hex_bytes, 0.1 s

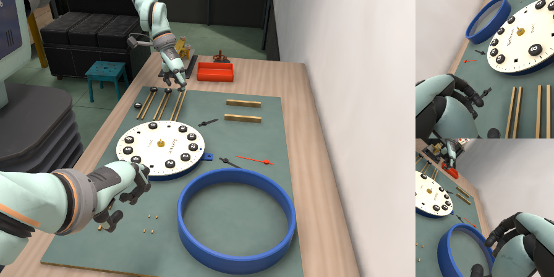R -96 348 302, 18 95 25, 55 -31 78, 17, tips 14 18 90, 14 60 92, 5 37 62. L -81 444 818, 2 100 -1, -66 2 75, 22, tips 14 -15 91, 13 -63 92, 6 -37 63. Base. Camera 520, 2 60 80, 100 -3 0

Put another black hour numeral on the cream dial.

8038047FF800800800C9880080080080080080080080080079691380E7FC80886CB92800800800800800800800800800800800800
